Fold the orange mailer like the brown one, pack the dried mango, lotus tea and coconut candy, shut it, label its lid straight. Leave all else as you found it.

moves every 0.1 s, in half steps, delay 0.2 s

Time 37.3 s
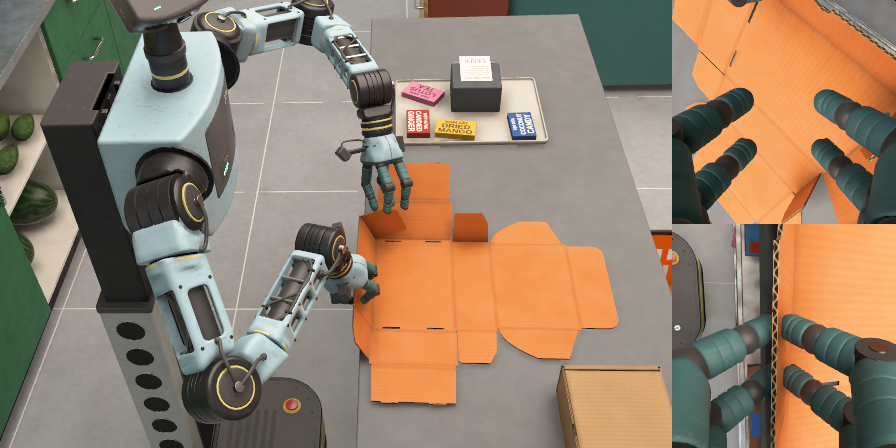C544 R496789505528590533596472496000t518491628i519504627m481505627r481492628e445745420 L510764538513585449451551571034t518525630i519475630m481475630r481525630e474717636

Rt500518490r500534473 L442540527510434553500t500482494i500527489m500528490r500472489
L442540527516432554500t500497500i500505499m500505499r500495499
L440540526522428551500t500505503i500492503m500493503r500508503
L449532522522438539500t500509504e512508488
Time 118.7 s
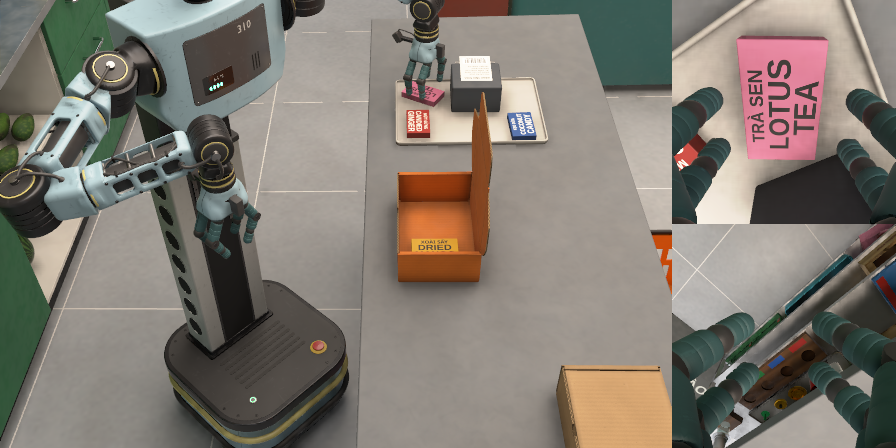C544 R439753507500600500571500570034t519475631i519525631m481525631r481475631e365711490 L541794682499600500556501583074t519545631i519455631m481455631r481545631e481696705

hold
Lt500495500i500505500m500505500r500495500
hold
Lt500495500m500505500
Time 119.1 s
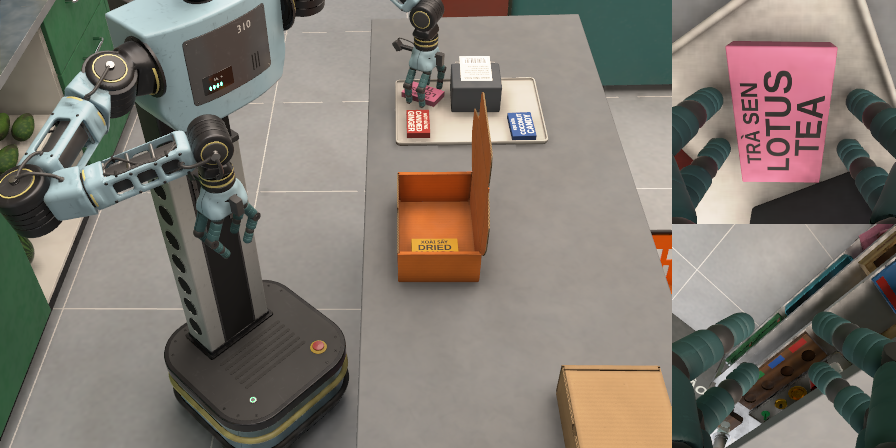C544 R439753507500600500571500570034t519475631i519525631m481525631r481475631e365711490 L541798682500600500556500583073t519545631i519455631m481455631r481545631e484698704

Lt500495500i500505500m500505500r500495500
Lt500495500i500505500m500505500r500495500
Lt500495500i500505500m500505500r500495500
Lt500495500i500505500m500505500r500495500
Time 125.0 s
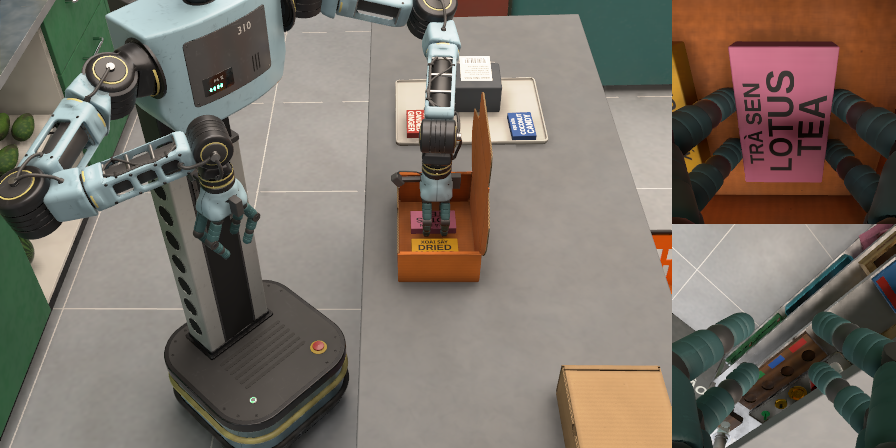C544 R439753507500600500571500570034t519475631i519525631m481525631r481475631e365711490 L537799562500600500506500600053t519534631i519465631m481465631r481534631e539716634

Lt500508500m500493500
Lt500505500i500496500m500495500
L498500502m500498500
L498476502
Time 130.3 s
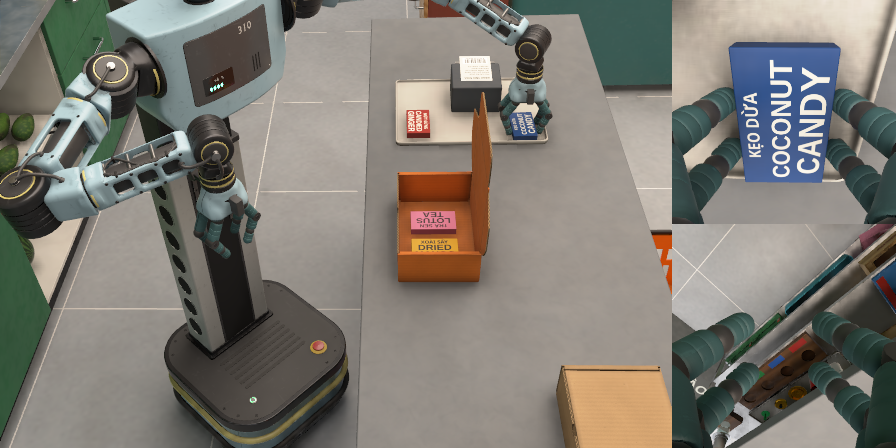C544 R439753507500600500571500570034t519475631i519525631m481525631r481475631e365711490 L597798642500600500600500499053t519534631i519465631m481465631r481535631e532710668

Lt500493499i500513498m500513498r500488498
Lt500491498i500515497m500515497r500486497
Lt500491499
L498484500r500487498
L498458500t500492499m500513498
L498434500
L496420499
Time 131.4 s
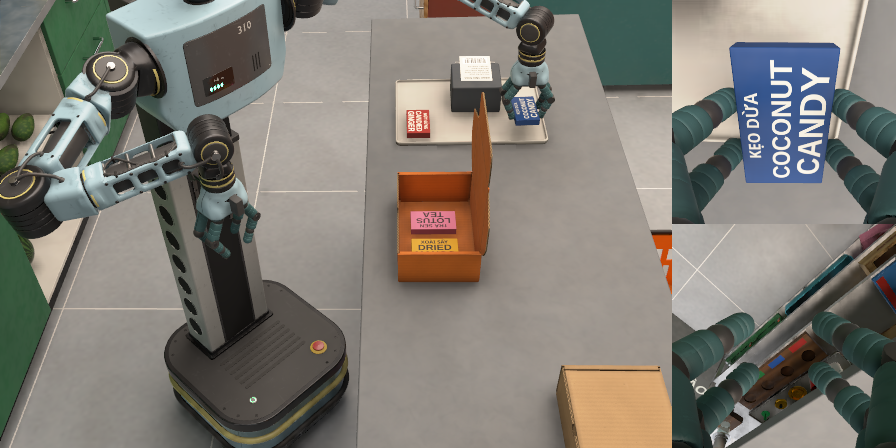C544 R439753507500600500571500570034t519475631i519525631m481525631r481475631e365711490 L597786642500600500600500499050t519533631i519467631m481467631r481534631e531706672

hold
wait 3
L498496498
L495496497
hold
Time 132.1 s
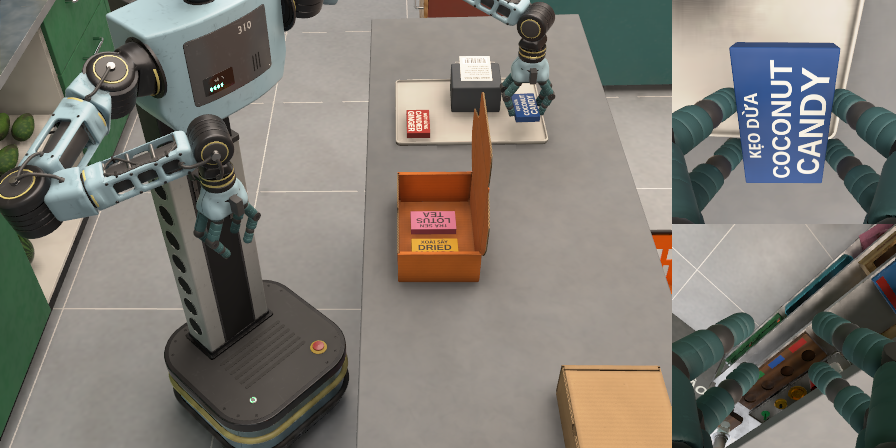C544 R439753507500600500571500570034t519475631i519525631m481525631r481475631e365711490 L597785642500600500600500499050t519533631i519467631m481467631r481534631e530706673

L496498499
hold
hold
L482456491500502500500
L461420479
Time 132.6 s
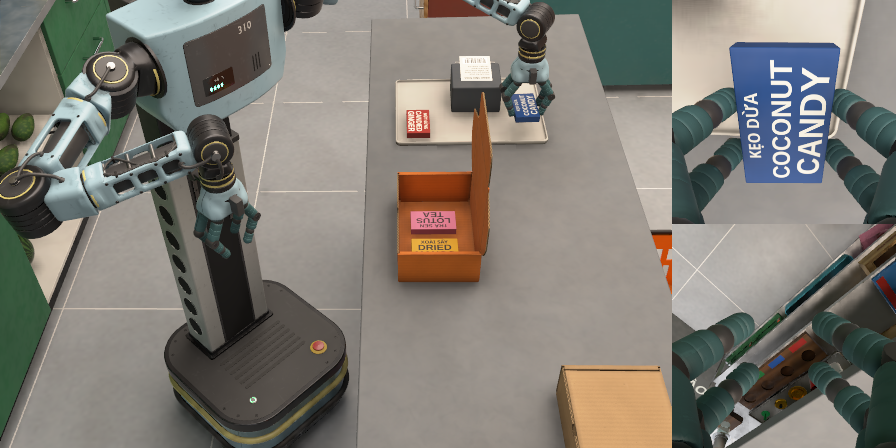C544 R439753507500600500571500570034t519475631i519525631m481525631r481475631e365711490 L596785642500600500600500499050t519533631i519467631m481467631r481534631e530706673

L424418456
L392444437
L369474423
L360488417498502502500
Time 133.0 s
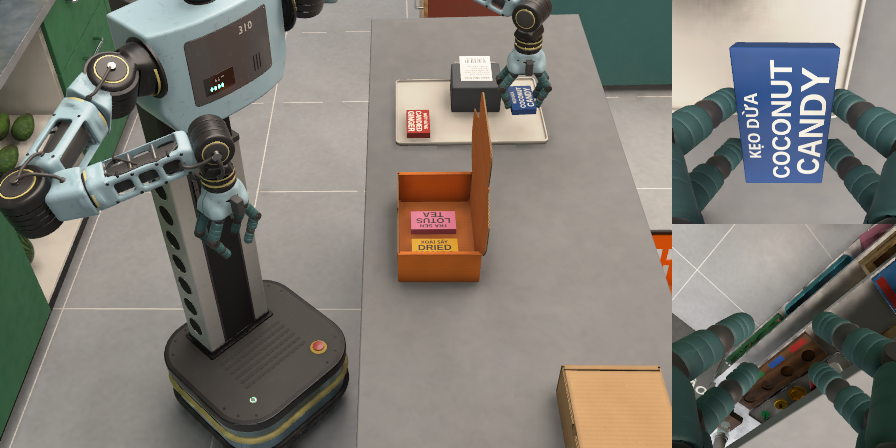C544 R439753507500600500571500570034t519475631i519525631m481525631r481475631e365711490 L592776639500600500600500498050t519533631i519467631m481467631r481534631e527703677

L357494415
L357496415498502502500
L357496415
L357496415500502502500
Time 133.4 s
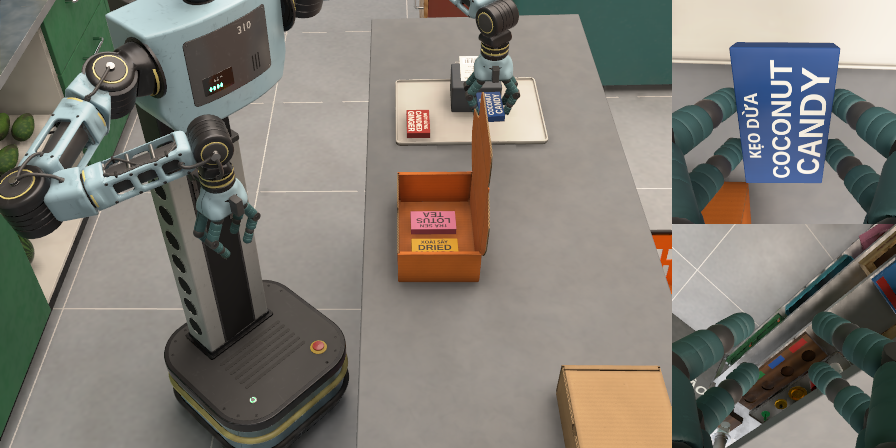C544 R439753507500600500571500570034t519475631i519525631m481525631r481475631e365712490 L570773626501600500600499497050t519533631i519467631m481467631r481534631e522700683

L361496411
L371496403
L402498382498502502500e560532421
L437500363e571536384
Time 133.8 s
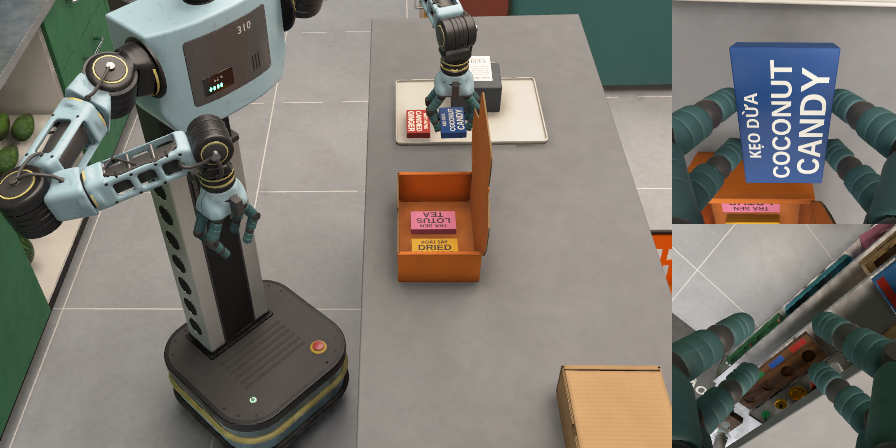C544 R439753507500600500571500570034t519475631i519525631m481525631r481475631e365712490 L548772612501600500600499496050t519533631i519467631m481467631r481534631e523700682

L471502349498502502500
L490502343
L500502339
L502504341498502500500
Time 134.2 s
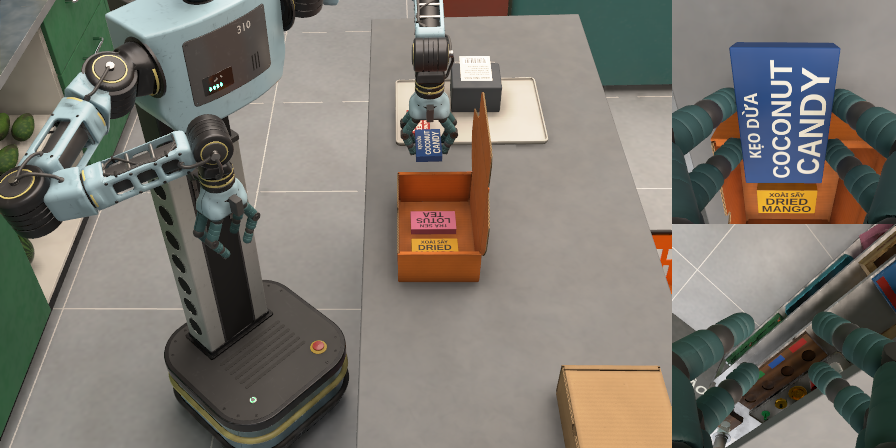C544 R439753507500600500571500570034t519475631i519525631m481525631r481475631e365711490 L535772591500600500600500496050t519533631i519467631m481467631r481534631e534706666

L501520347
L502542361
L501584402e490536394
L500614445
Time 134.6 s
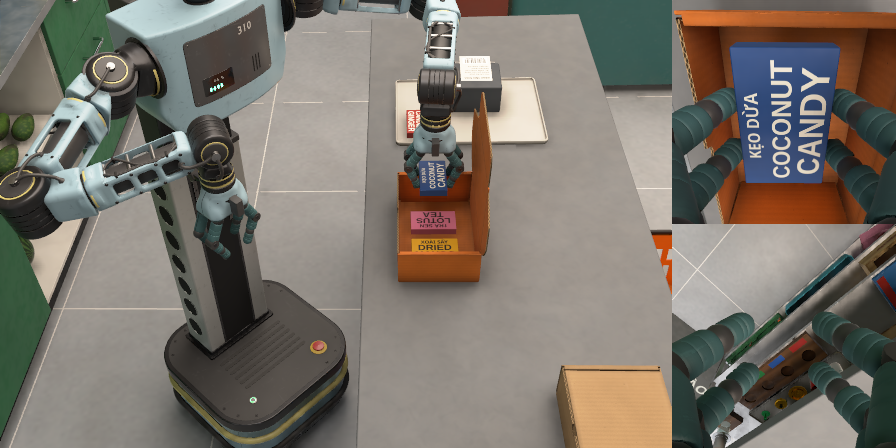C544 R439753507500600500571500570034t519475631i519525631m481525631r481475631e365711490 L536773565499600501600501495050t519533631i519467631m481467631r481534631e540711640

L501610482
L500580498
L499544504
hold
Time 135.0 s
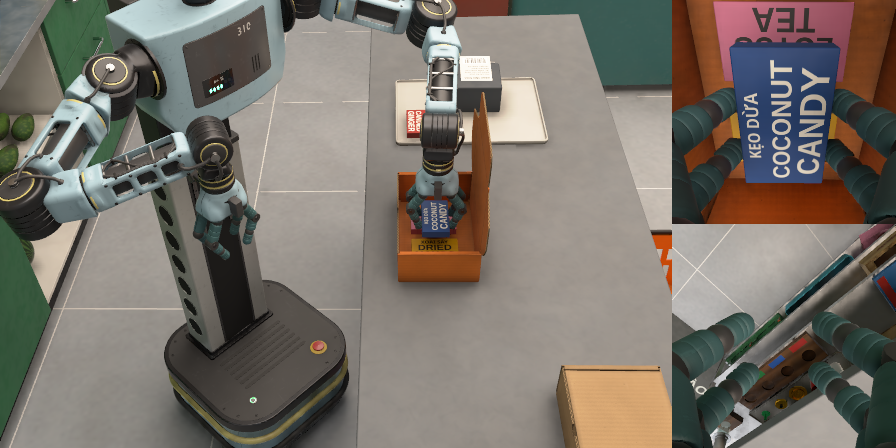C544 R439753506500600500571500570034t519475631i519525631m481525631r481475631e365712490 L536789551499600501600501495050t519533631i519467631m481467631r481534631e538718626

hold
L500500502
hold
hold
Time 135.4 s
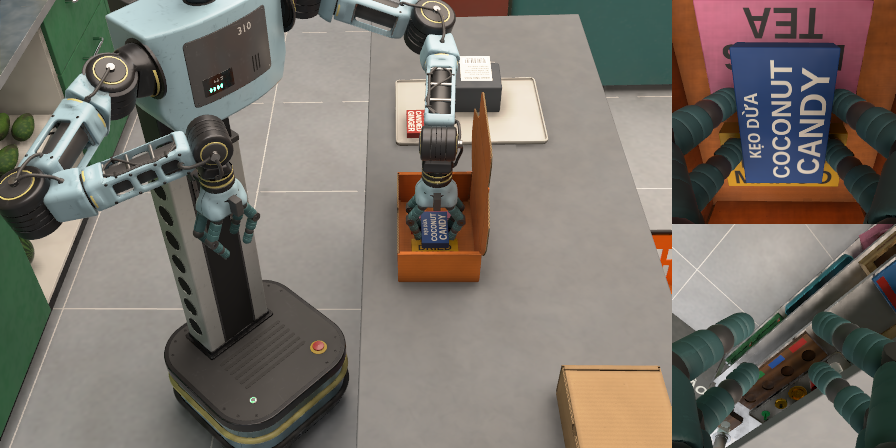C544 R439753507500600500571500570034t519475631i519525631m481525631r481475631e365712490 L536795552500600500600500495050t519533631i519467631m481467631r481534631e537720626

hold
hold
L501500504
hold
hold
L500498502
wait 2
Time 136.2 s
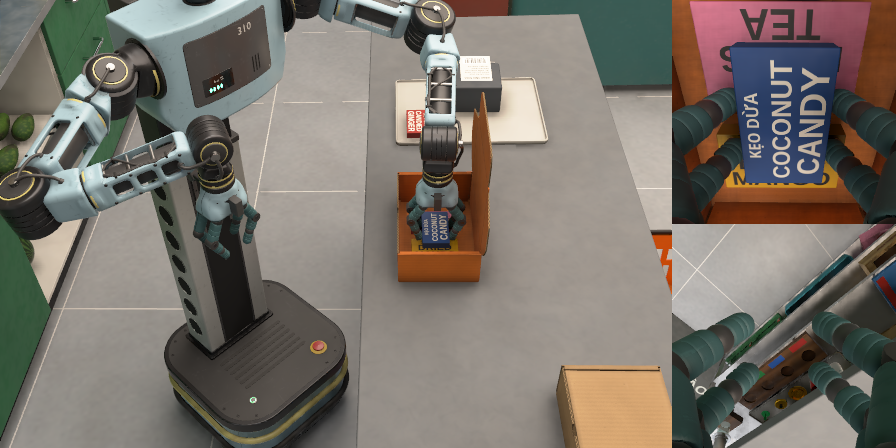C544 R439753507500600500571500570034t519475631i519525631m481525631r481475631e365712490 L536795552500600500600500495050t519533631i519467631m481467631r481534631e537720626

Lt500496499i500507499m500506499r500493499
Lt500499500i500499500m500499500r500499500
Lt500502500i500498500m500498500r500502500
Lt500504500i500496500m500496500r500504500
Lt500508500i500493500m500493500r500508500
Lt500507500i500493500m500493500
Li500495500m500495500
Lt500501500i500498500m500498500r500502500
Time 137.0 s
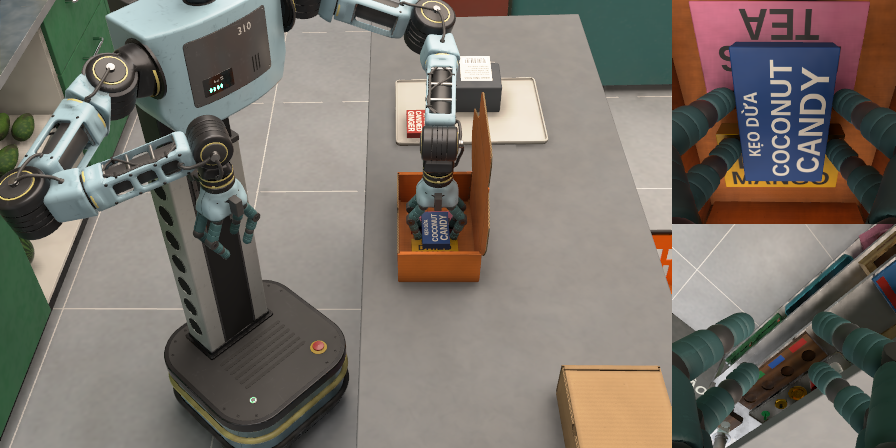C544 R439753507500600500571500570034t519475631i519525631m481525631r481475631e365712490 L536795552500600500600500495059t519538631i519462631m481462631r481537631e537720626

L498476502
L498434502
L488394502t500488500i500512500m500512500r500488500
L466374503
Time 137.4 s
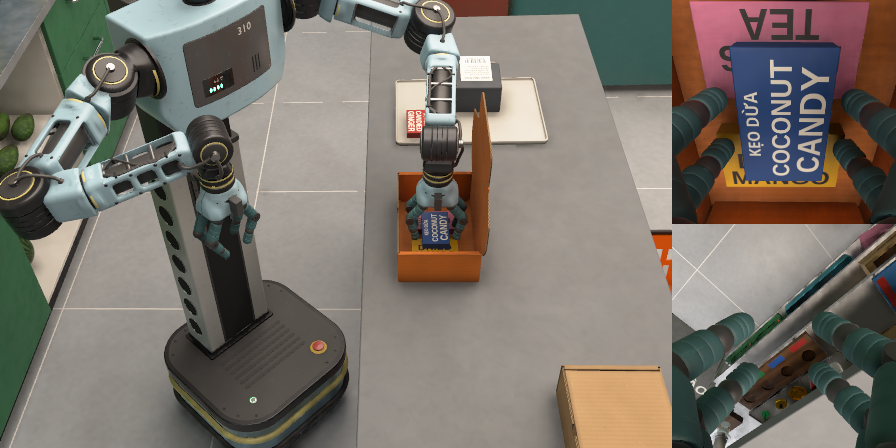C544 R439753507500600500571500570034t519475631i519525631m481525631r481475631e365712490 L536794552500600500600500495068t519542631i519458631m481458631r481542631e537720626

L449366500500506498500t500488500i500512500m500512500r500488500
L439364489499514496500t500490500i500512500m500512500r500488500e507446482
L440366475498526492500t500497499i500505499m500505499r500495499
L445368460496540489500t500496500i500504500m500504500r500496500
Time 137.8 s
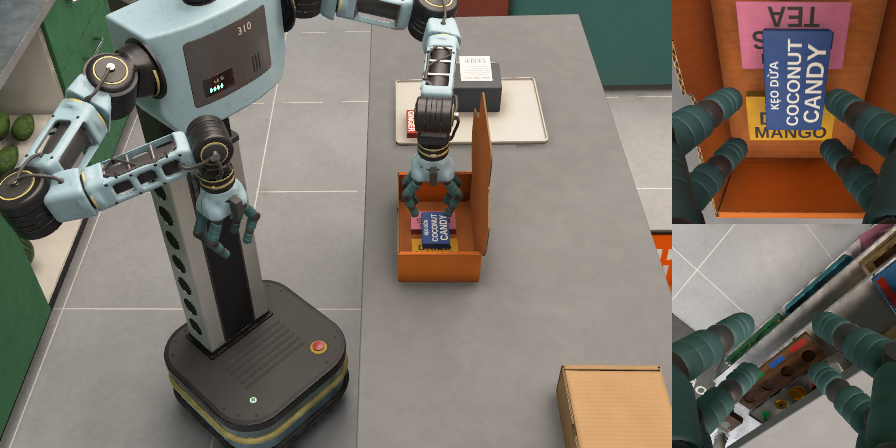C544 R439753507500600500571500570034t519475631i519525631m481525631r481475631e365712490 L532776552500600499600500494046t519531631i519468631m481468631r481532631e539713628

L449370449495550485500t500498500i500504499m500504499r500497499
L454370444493554485500t500494499i500509498m500509498r500492498
L454370442493556483500t500499500i500502500m500502500r500498500
L454370442493556483500t500497499i500506499m500506499r500494499
